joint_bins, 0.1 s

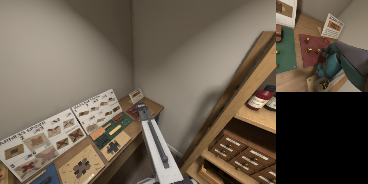R joints 7 83 81 -5 -47 9, 714 -73 862, 0 1 -100, 97 -23 0, 11, tips 17 26 105, 17 69 106, 6 36 87, -8 32 79, -18 32 70. Torso joints 630. Base. Camera 38 144 1628, 79 -25 -56, -30 -95 0

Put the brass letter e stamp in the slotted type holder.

120 127 138 107 119 168 28 128 128 128 128 128 128 128 128 128 128 128 128 128 128 128 128 128 128 128
